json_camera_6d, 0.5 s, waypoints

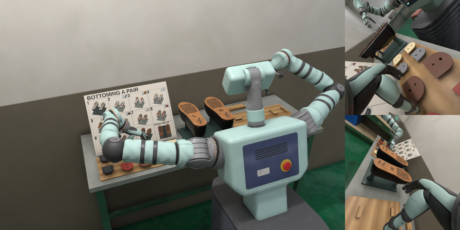R 420 -114 1508, 4 86 51, -96 -10 24, 81, tips 12 -10 103, 18 88 104, 3 89 105. L -168 148 1468, 4 86 51, -93 21 -30, 72, tips 13 3 104, 18 -82 105, 4 -81 105. Base. Camera 913, -4 -86 -51
{"right": {"position": [0.420, -0.114, 1.508], "rotation": [-0.262, 0.500, -0.826, -0.964, -0.101, 0.245], "gripper": 0.081, "thumb": [0.012, -0.010, 0.103], "index": [0.018, 0.088, 0.104], "middle": [0.003, 0.089, 0.105]}, "left": {"position": [-0.168, 0.148, 1.468], "rotation": [0.364, 0.465, -0.807, -0.931, 0.215, -0.296], "gripper": 0.072, "thumb": [0.013, 0.003, 0.104], "index": [0.018, -0.082, 0.105], "middle": [0.004, -0.081, 0.105]}, "base": [0.000, 0.000, 0.000]}

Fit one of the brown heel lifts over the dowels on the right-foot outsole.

{"right": {"position": [0.420, -0.114, 1.508], "rotation": [-0.262, 0.500, -0.826, -0.964, -0.101, 0.245], "gripper": 0.081, "thumb": [0.012, -0.010, 0.103], "index": [0.018, 0.088, 0.104], "middle": [0.003, 0.089, 0.105]}, "left": {"position": [-0.165, 0.168, 1.483], "rotation": [0.372, 0.461, -0.806, -0.927, 0.219, -0.303], "gripper": 0.072, "thumb": [0.013, 0.003, 0.104], "index": [0.018, -0.082, 0.105], "middle": [0.003, -0.082, 0.105]}, "base": [0.000, 0.000, 0.000]}
